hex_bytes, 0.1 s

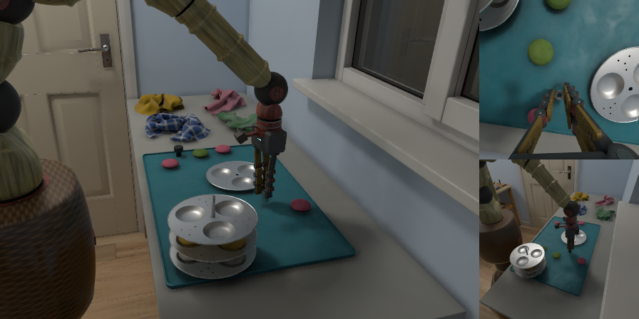R 84 560 989, 0 100 0, -48 0 88, 19. Base. Camera 617, 1 43 90, 100 -3 0

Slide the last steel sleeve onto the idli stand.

87C7A872E800800800EA7800800800
